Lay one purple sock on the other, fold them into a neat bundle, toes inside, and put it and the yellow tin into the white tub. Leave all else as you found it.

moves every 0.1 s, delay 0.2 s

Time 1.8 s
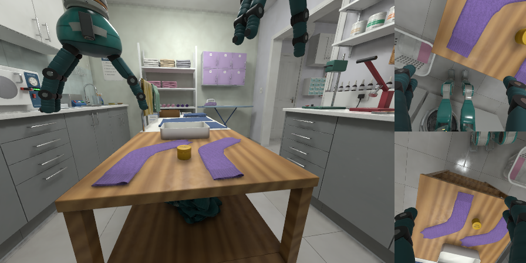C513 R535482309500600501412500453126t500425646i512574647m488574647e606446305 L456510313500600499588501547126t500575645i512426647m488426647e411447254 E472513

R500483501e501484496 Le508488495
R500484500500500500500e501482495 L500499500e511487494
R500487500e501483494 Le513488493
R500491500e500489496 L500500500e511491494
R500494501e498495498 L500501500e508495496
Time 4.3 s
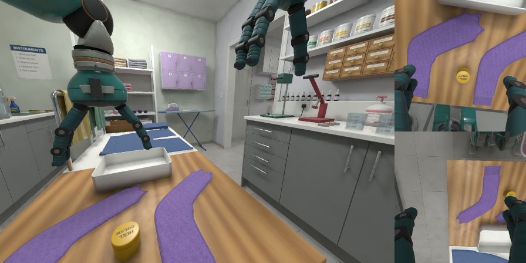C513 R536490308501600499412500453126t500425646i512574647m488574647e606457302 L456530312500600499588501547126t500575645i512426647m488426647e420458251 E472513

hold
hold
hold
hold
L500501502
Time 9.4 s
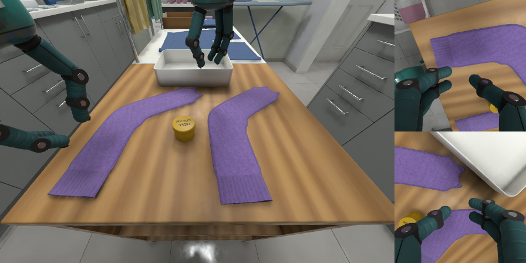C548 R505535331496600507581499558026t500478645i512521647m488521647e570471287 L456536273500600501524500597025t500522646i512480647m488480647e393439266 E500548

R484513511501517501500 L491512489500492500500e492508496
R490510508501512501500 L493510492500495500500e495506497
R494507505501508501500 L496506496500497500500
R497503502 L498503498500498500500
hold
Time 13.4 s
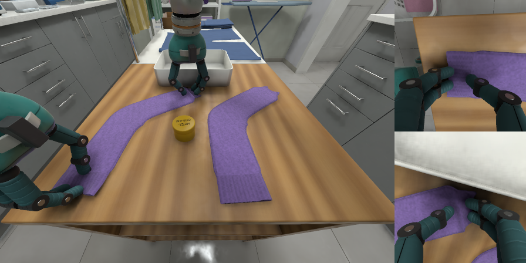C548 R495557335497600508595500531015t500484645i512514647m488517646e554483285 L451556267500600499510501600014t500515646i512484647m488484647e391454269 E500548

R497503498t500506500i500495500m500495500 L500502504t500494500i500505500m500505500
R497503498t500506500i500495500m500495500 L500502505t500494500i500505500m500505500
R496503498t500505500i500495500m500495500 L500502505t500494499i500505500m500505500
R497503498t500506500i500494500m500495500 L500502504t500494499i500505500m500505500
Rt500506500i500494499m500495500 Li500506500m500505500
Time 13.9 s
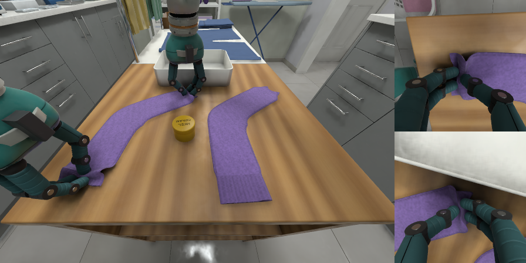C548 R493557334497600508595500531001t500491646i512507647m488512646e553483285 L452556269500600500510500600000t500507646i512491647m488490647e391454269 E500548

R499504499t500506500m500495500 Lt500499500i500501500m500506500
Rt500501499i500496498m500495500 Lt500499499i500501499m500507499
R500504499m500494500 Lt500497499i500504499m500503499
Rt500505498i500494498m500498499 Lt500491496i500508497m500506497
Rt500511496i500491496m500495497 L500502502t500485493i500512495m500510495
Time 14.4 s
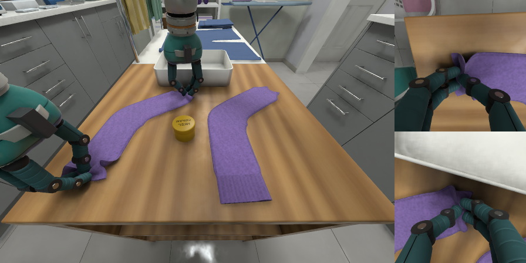C548 R492557334497600508595500531000t500493647i512507648m488509647e553483285 L452556269500600500510500600000t500506647i512492647m488494648e391454269 E500548

Rt500516493i500487494m500491495 Lt500482491i500514494m500513494
Rt500519490i500483492m500488494
Ri500483492
R500503500500500499500t500518491m500488495
hold
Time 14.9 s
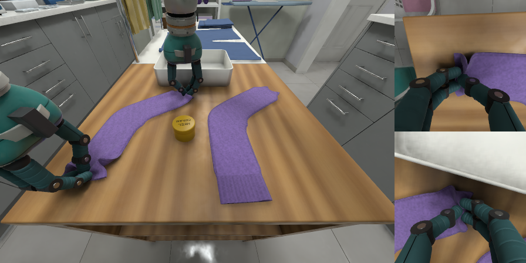C548 R492557333497600508595501531000t500495646i512507648m488508646e553483285 L452556270500600500510500600000t500504646i512493647m488494647e391454269 E500548

hold
R501503500500500500500
hold
hold
R502495499 L501493500
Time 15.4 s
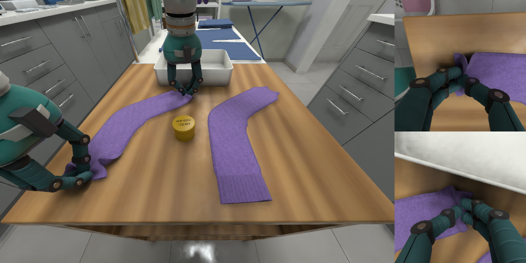C548 R492557333497600509595500531000t500495646i512507648m488507646e552483285 L452556270500600500510500600000t500504646i512493647m488494647e391454269 E500548

R503485498 L502483499
R504473498 L504473498
R505466497 L505466497
R507459497 L507460496e499472492
R507456496 L507457496e500469490
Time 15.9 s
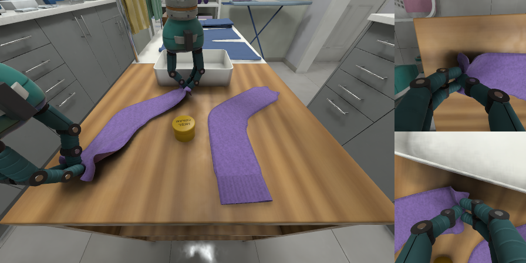C548 R494546332497600509595500531000t500495646i512507648m488507646e557478286 L453545269500600500510500600000t500504646i512493647m488494647e390447266 E500548

R507461496499500500500 L508461496e501473491
R508468498 L509467497e508468494
R510472499 L511471498e521454496
R519470501 L521470501e528455500
R529471504 L532470504e530469506
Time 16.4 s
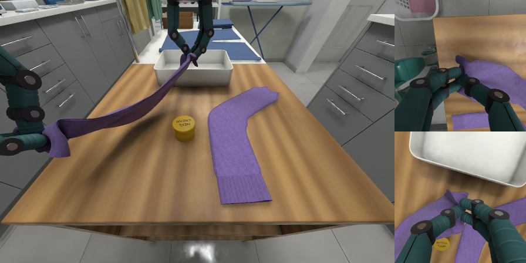C548 R499526331497600509595500531000t500495646i512507648m488507646e564467288 L458526267500600500509500600000t500504646i512493647m488494647e394428262 E500548

R538480507499499501500 L541479505500499499500e536481514
R542489509 L545489507
R545500510499499500500 L547499509499499500500
R544506511e530500493 L548506509
R543514510500499499500e528503492 L546514508500499499500
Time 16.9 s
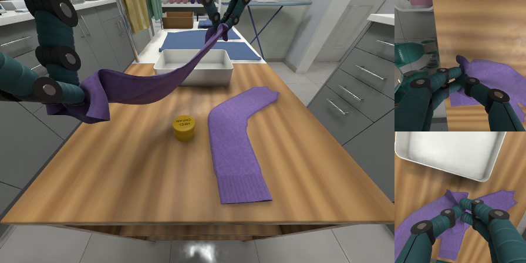C548 R518517335497600508595501533000t500495646i512507648m488507646e580463286 L479516271500600501508500600000t500504646i512493647m488494647e415418270 E500548

R541520509500499499500e525508491 L544520507500499499500
R539525508500498500500e523512491 L541524506500499499500
R536528507e521513491 L539527505500498499500
R530534501500498500500 L534533499500497499500
R523537497500497500500 L529537493500497500500
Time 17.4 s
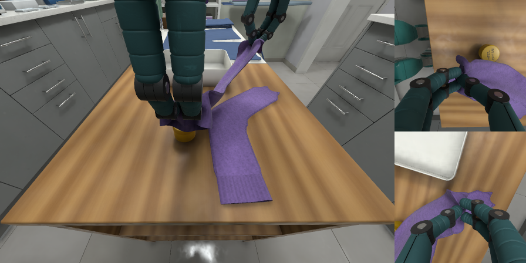C548 R540528340497600508594500535000t500495646i512507648m488507646e593467281 L502527274500600500506500600000t500504646i512493647m488494647e440426280 E500548

R517536494500497500500 L523536490500498500500
R513532494500497500500 L520532490500498499500
R511528495 L517528492501497499500
R510526495500498500500 L515526492
R509523495500498499500 L513522493500498500500
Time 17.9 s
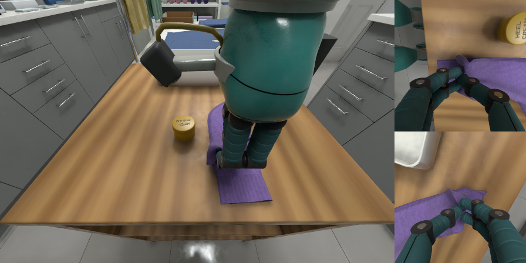C548 R549546337496600508592500539000t500495646i512507648m488507646e600476277 L514545270500600500501500600000t500504646i512493647m488494647e458439284 E500548

R508520496 L511519494e517513499
R506515497500499500500 L509515496500499499500
R505512498 L507511497500499499500
R503506499500499500500 L504506498
L501503499
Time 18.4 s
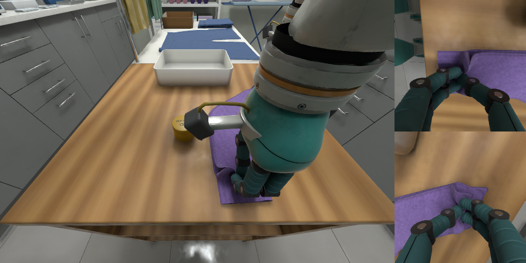C548 R553555335496600508591500542000t500495646i512507648m488507646e602481275 L520554267500600500498500600000t500504646i512493647m488494647e466446283 E500548

hold
R500501500
L500500499t500484491
R501500500499499500500t500509494i500491495m500495497 L500500497t500492494i500507496m500506496
R502499501499497500500t500492498i500507498m500509499 L500500494t500507498i500494499m500493499
R503499501498495500500t500478499i500519498m500519500 L500498492t500519500i500483500m500483500
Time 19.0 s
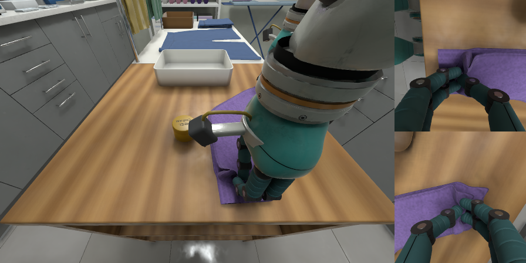C548 R553556335496600508591500542000t500495646i512507648m488507646e602481275 L520555267500600500498500600000t500504646i512493647m488494647e467447283 E500548

R503498501497493499500t500476500i500522499m500521501 L501495492t500521501i500481501m500481501
R502498502496491499500i500516500m500514501e493495505 L501489494t500515501i500487501
R501499502496491499500t500493500i500507500 L500484496t500506500m500494500
R500499501496493499500 L499488499
R500500499497494499500
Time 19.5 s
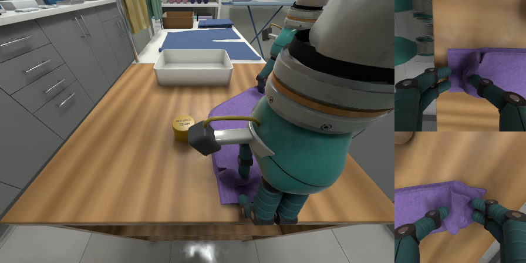C548 R554555336497600503586501552037t500472645i512526646m488526647e600480276 L520553263500600500498500600031t500524646i512477647m488477647e467445283 E500548

R500500500
L501500500
hold
hold
hold
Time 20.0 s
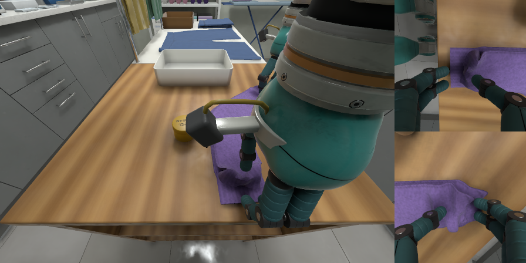C548 R555555336498600499581503559041t500471645i512528646m488528647e598480277 L520550263500600500498500600033t500526646i512476647m488475647e467442282 E500548

R500502500
R500504500
R500505500
R500504500
R500504500
R500505500
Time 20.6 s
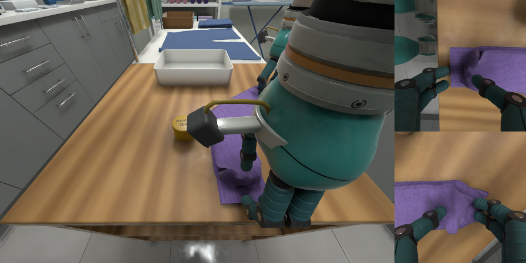C548 R555556336498600499581503559041t500471645i512528646m488528647e598480277 L520550263500600500498500600033t500526646i512476647m488475647e467443282 E500548

hold
hold
Rt500500501i500500501
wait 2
R500505500499500500500
R500505500498500502500
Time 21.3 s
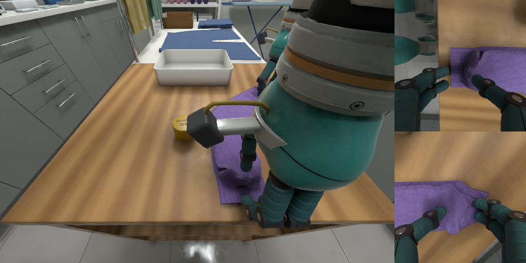C548 R555557336497600499581503559040t500471645i512528647m488528647e597481277 L520550263500600500498500600033t500526646i512476647m488475647e467443283 E500548

R500504500498500502500
hold
R500504499499500501500
Rt500501500i500501501
hold
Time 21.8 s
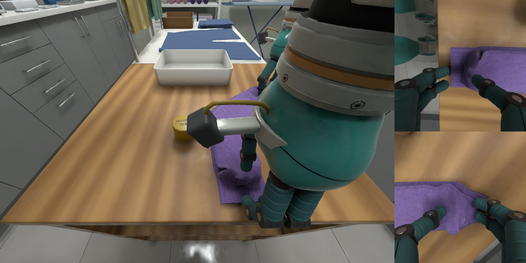C548 R555557336495600497581505559040t500471646i512527646m488528647e597481277 L520550263500600500498500600033t500526646i512476647m488475647e467443283 E500548

hold
Rt500506500i500496501m500495500
R498505498
R497505497498500501500t500506500i500495500m500495500
R497505496t500506500i500494500m500495500
R497505496498499501500t500506500m500495500
R497504496t500506499i500495500m500495500
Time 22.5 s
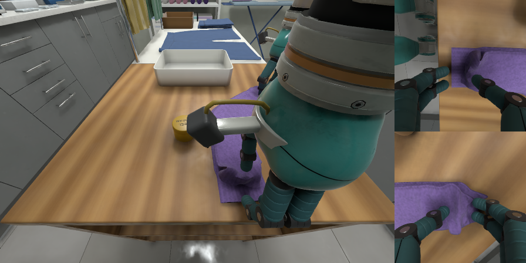C548 R554557336495600497581506558031t500477646i512525646m488523647e597481277 L520550263500600500498500600033t500526646i512476647m488475647e467443283 E500548

R497504496498500501500t500506499i500496500m500495500
R497505497t500506499i500496500m500495500
R497504497499500502500t500505500i500496500m500495500
R497504496t500504500i500496501m500495500
R497505496498500501500t500504500i500497501m500495500
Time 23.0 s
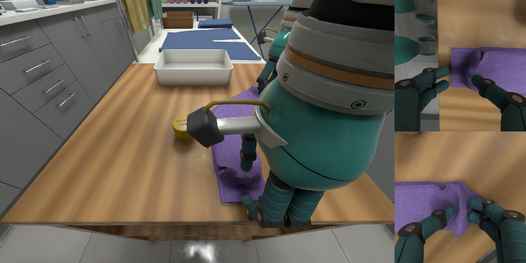C548 R552557335493600495581508559016t500485645i512519646m488516647e597481277 L520550263500600500498500600033t500526646i512476647m488475647e467443283 E500548

R497505497498500501500t500504500i500496501m500495500
R496505496t500504500i500496500m500495500
R496504496498500501500t500504500i500496500m500495500
R497504496t500504501i500496501m500494500
R498505497t500504500
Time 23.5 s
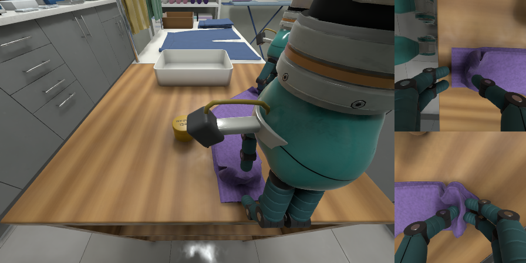C548 R551557334491599495580510559005t500491645i512514646m488511647e597482277 L520550263500600500498500600033t500526646i512476647m488475647e467443283 E500548

Rt500506500i500496500m500499499
R498505498t500502499i500494500
Rt500501499
R499505498t500506497i500496498m500493498
Rt500512494i500493496m500489496
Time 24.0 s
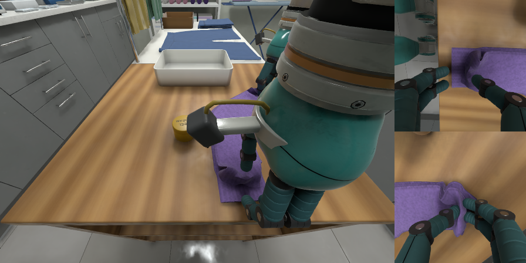C548 R550556333491599494580511558002t500492646i512510647m488512647e597482277 L520550263500600500498500600033t500526646i512476647m488475647e467443283 E500548

Rt500518492i500489495m500485494
Rt500517492m500485494
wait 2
R499495496501498499500 L500489500
R497486494502496498500 L498477500
R495475492504495497500 L492467501
R492470488505493496500 L483465501
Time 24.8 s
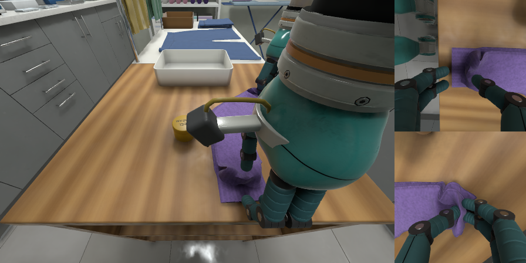C548 R550555332492600494579510560000t500494646i512510646m488510647e599480277 L520546263501600500498500600033t500526646i512476647m488475647e465439282 E500548

R489468483507490495500 L471474502
R485470478508488494500 L460486503e464481498
R483475475508487494500 L455496504
R482481473508486494500 L454499505
R482488471507485495500i500489495e501489500 L453501504500500501500
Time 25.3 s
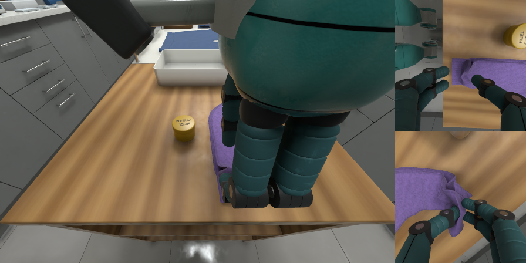C548 R544539323501600507568495573000t500494646i512510647m488510647e604471275 L506533264501600500498500600033t500526646i512476647m488475647e447428281 E500548

R481494470507485495500 L453501504
R479500469508485495500 L454501504
R478506468508485495500 L455501504e458496488
R479511468508486495500 L463501503
R479517467508487495500 L474500502
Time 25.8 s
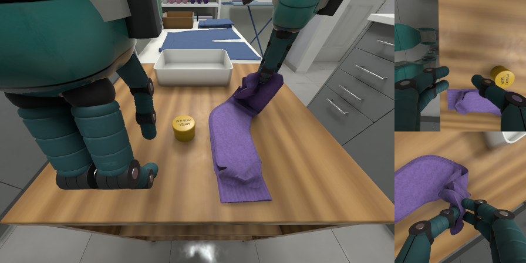C548 R534535308506597523544477587000t500494645i512510646m488510647e602469277 L481533266501600500498500600033t500526646i512476647m488475647e423426277 E500548

R481524468508489494500 L486501501
R482527472508490495500
R485525477507492496500
R488522481506495497500e479518505
R491517487505497498500 L500500500
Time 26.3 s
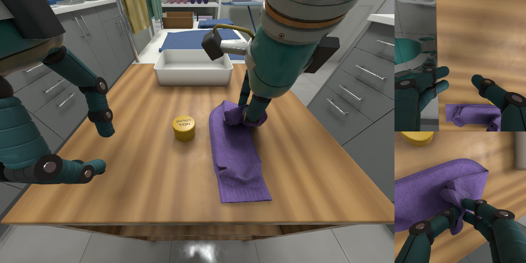C548 R524545292508592539522460589000t500495645i512510646m488510647e591479280 L472534267501600500498500600033t500526646i512476647m488475647e416426274 E500548

R494513491503497498500
R497507495
hold
R501501500500500500500
hold
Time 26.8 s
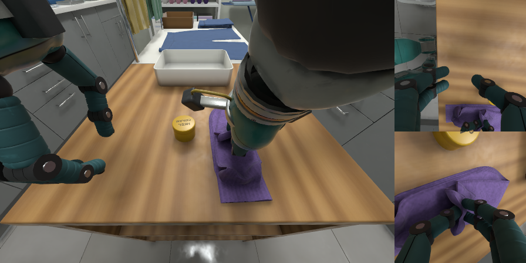C548 R520552286509589545516454587000t500495645i512510646m488510647e585484281 L472533267500600500498500600033t500526646i512476647m488475647e416425274 E500548

hold
R499499497499500500500m500486494
R499499493497500501500t500507495i500495497m500492496
R498499492495500501500t500493499i500505500m500504499
R499497492494500501500t500483500i500512500m500512499
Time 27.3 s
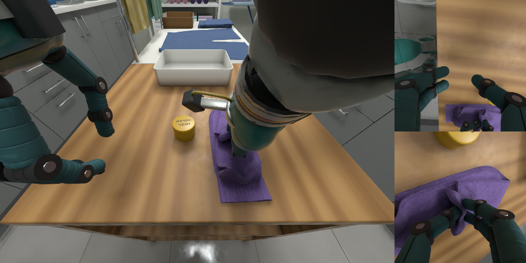C548 R520552285508589544516455588000t500495645i512510646m488510647e585484281 L472533267500600500498500600033t500526646i512476647m488475647e416425274 E500548

R499487492493500501500t500482501i500514501m500514500
R501476492491500502500i500510501 L502500500
R512466496487500502500t500495500i500504500m500504500 L513501500
R526463502485500503500e540465490 L528502499
R539471511487499503500e550466480 L544502498e546503514
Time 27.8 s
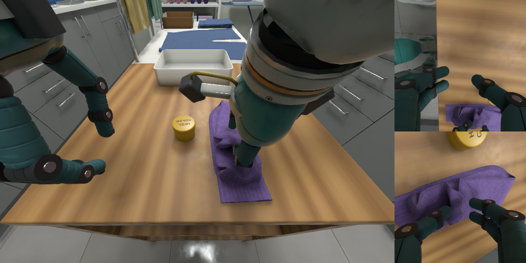C548 R521544281506595532517468593030t500476646i512523647m488523647e591478281 L473534267500600500498500600033t500526646i512476647m488475647e418426276 E500548

R547483517490499502500 L554502498e555504513
R551488520493499501500 L559502497e556507510
R551490521494499501500 L559504496500499499500e554511507
R551489521494499501500 L557505497
R551490521493498500500 L554508498
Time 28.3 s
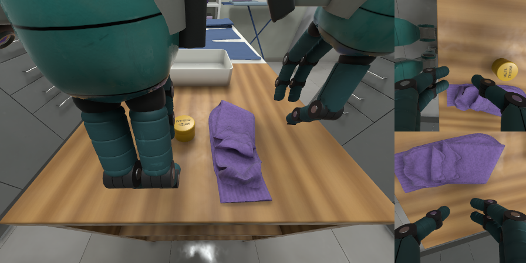C548 R543532288502599514516486598030t500476645i512523646m488523646e617463266 L498535266500600500498500600033t500526646i512476647m488475647e446429281 E500548

R550489521494498501500 L541514498
R549490520494499501500 L526520499500499500500
R540492517495499500500 L512519500
R528494512497499500500 L503514500
R514497506 L499507501
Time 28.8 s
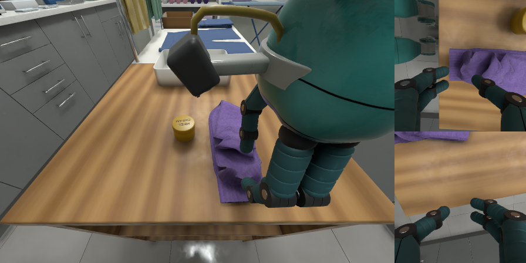C548 R570527299500600502514498599030t500476645i512523646m488523646e628457252 L520542265499600500496500600033t500526646i512476647m488475647e464439282 E500548

R505499502
hold
hold
R500500500499500500500 L500510502502501500500
L499519505503501500500
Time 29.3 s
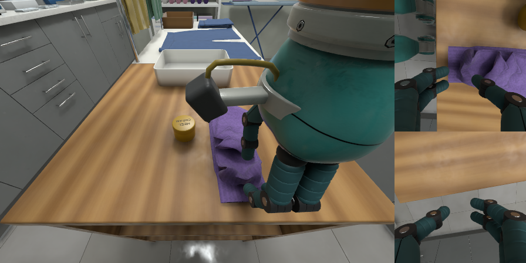C548 R575526301500600501513499599030t500476645i512523646m488523646e629456251 L520545265500600500496500600033t500526646i512476647m488475647e464440282 E500548

L500521504503500500500
L500517502
L500512500
L500508501
L500504501
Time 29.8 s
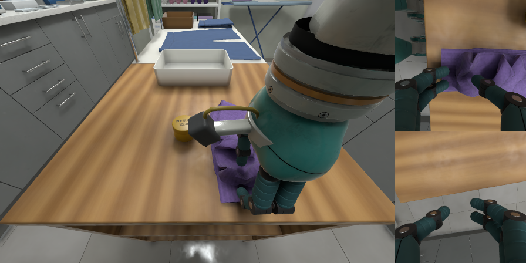C548 R575526301500600500513500599030t500476645i512523646m488523646e629456251 L520554267500600504497496600033t500526646i512476647m488475647e468445283 E500548

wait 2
L500500499
L500501500
L500503500
L500504500
L500504500
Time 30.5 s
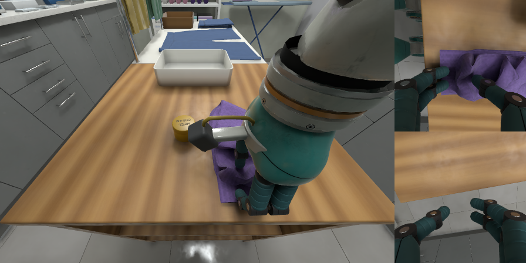C548 R575526301500600500513500599030t500476645i512523646m488523646e629456251 L520555267500600504497496600033t500526646i512476647m488475647e468446283 E500548

L500503500
L500503500
hold
L500503501
R500500500 Li500499500
hold
Lt500496500i500503500m500503500
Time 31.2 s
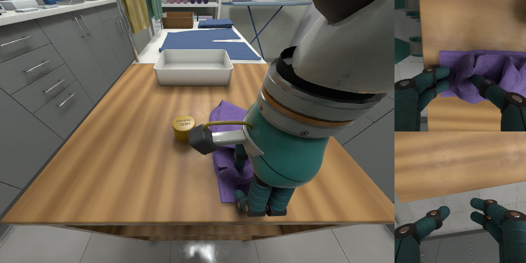C548 R575526301500600500513500599030t500476645i512523646m488523646e629457251 L520556267500600504497496600033t500526646i512476646m488476646e468447283 E500548

L500503502501500500500t500495500i500504501m500504501
L500503504t500495500
L499503505502500500500t500495500i500504501m500504501
L499503505t500495500i500505500m500505500
L499503505t500495500i500505500m500506500
L499503506t500495500i500505500m500506500
